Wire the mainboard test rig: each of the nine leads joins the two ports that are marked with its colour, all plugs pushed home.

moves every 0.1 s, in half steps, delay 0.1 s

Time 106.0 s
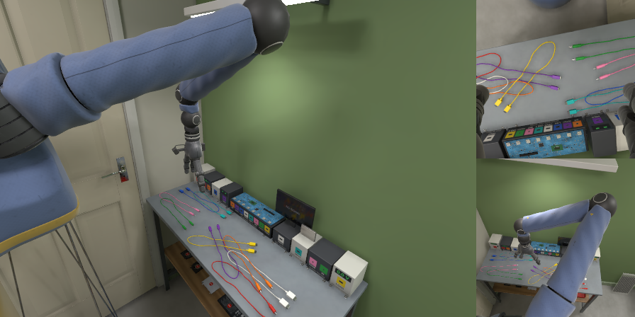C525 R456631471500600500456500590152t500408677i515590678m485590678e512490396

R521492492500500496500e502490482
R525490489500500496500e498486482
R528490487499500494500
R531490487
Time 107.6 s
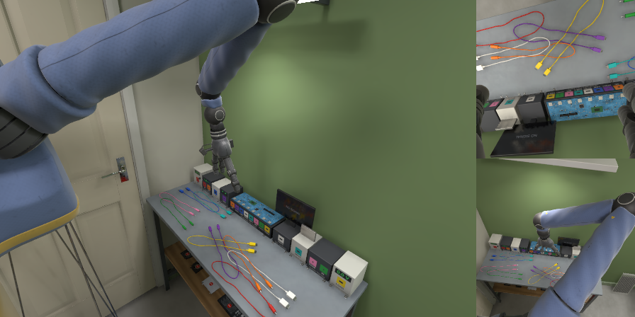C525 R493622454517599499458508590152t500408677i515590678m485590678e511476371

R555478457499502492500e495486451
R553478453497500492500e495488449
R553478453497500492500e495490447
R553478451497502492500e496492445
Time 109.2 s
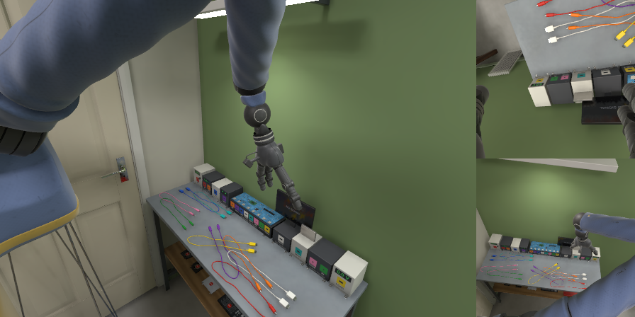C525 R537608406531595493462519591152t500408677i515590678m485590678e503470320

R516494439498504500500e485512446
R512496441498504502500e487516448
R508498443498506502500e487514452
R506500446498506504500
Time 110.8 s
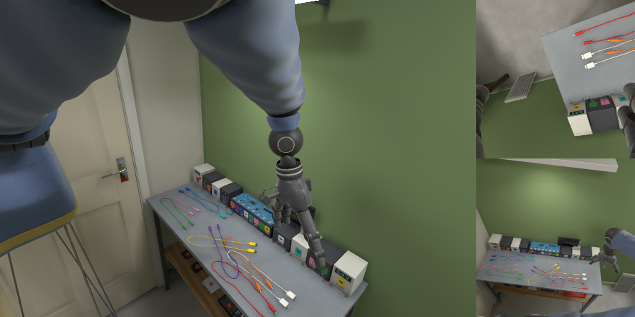C525 R541615363519598491471514594152t500408677i515590678m485590678e490486279

R490518479502502504500e493540469
R490518481502502504500e495540473
R490522485502500504500e497542476
R489522487502500504500e498540480
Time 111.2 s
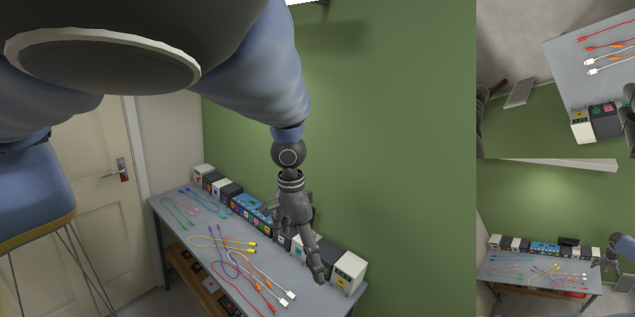C525 R540620358516598493471512595152t500408677i515590678m485590678e488494272

R487524489502500504500e498540480
R489522493502498502500e498540482
R488522497502498502500e498542482
R486524499502498504500e501540488
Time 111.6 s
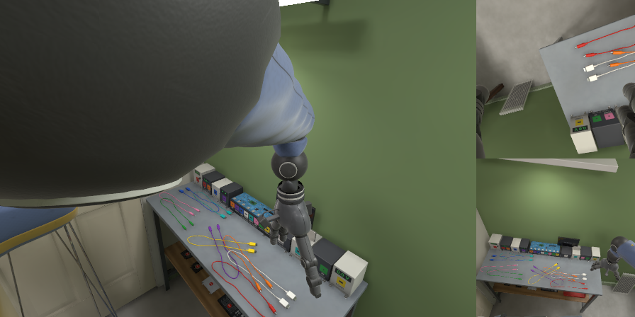C525 R538626356513599494470509595152t500408677i515590678m485590678e487502268

R486524501502498504500e501542488
R486524503502496504500e503540492
R485524507502496504500e503538492
R485522509502496504500e504534496
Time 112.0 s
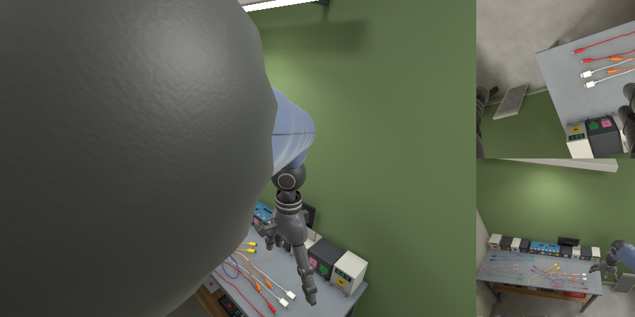C525 R536632356510599496468507594152t500408677i515590678m485590678e487511265

R487520511502496504500e504532496
R487520513502496504500e504530496
R487520513502496502500e504532498
R487520513502494502500e506530503
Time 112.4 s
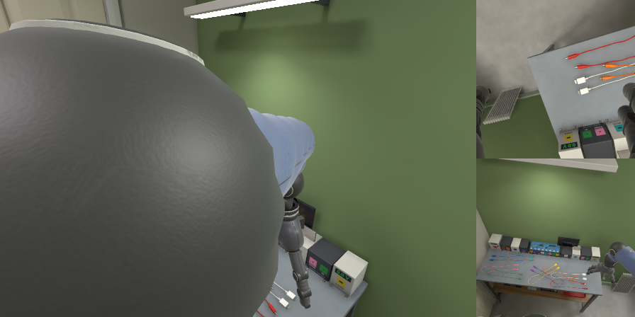C525 R533637358507600498465504594152t500408677i515590678m485590678e488518265

R486518515502494504500e508530505
R486518517502494504500e508530505
R488518519502494502500e508530505
R488516519502494502500e509524509
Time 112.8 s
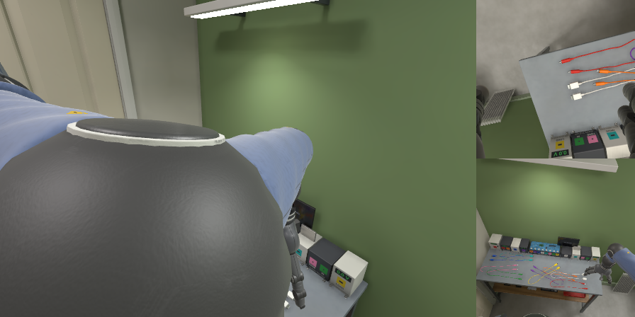C525 R531642361504600500461502592152t500408677i515590678m485590678e490525266

R488512521502494502500e509524507
R488512521502494502500
R490512521500492502500
R488512519500492502500
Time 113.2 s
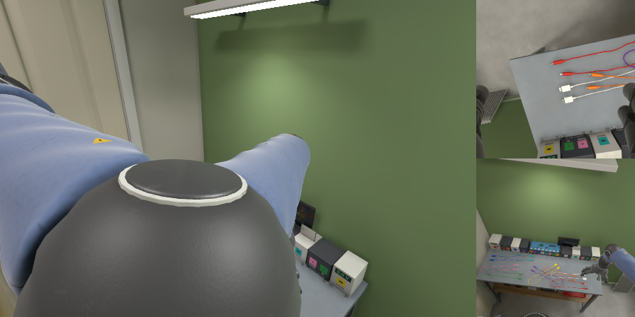C525 R529646366503600501457500590152t500408677i515590678m485590678e492531268

R488510521500494502500
R490508519500494502500
R492508519502492500500
R492508521502492500500
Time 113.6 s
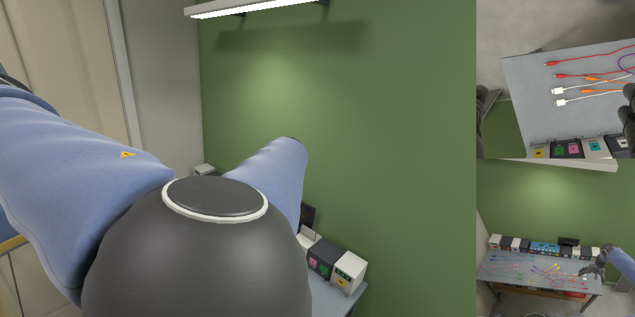C525 R527649370501600501452500588152t500408677i515590678m485590678e495535271

R490506521500494500500
R492504519500494500500
R492504519500494502500
R492502519500494502500
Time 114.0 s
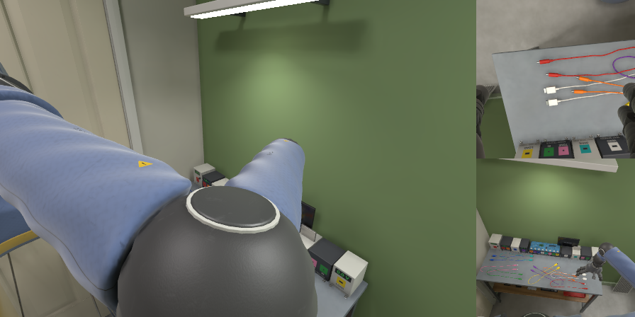C525 R526651374501600501447499585152t500408677i515590678m485590678e497538274

R494502517500494500500e511508511
R494502516500494500500
R494500516500494500500e511504511
R494502516500494500500e511502511
